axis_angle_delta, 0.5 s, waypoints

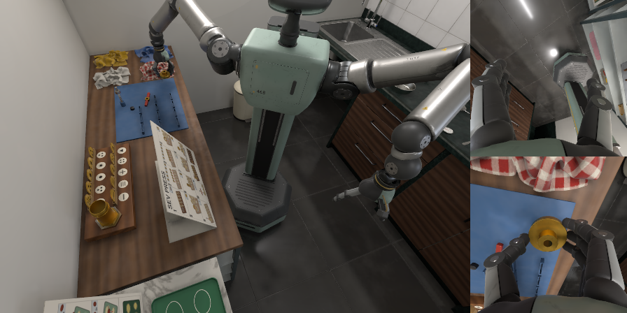R -247 -737 864, 0 0 -100, -76 65 0, 60, tips 0 -41 145, 23 30 146, 0 37 147, -23 31 147. L 434 371 1016, 0 0 -100, 0 -100 0, 126, tips 0 76 145, 23 -74 147, 0 -74 147, -23 -74 147. Base. Camera 890 42 1706, -60 -15 -79, -29 96 4

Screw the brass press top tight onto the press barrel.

right position: 0.0 0.0 0.1; gripper: 4.6; thumb: 0.0 1.0 -0.1; index: 0.0 -0.3 0.0; middle: 0.0 -0.9 -0.1; ring: 0.0 -0.5 0.0
left position: 0.0 0.1 -0.1
base: -0.9 -1.2 8.2
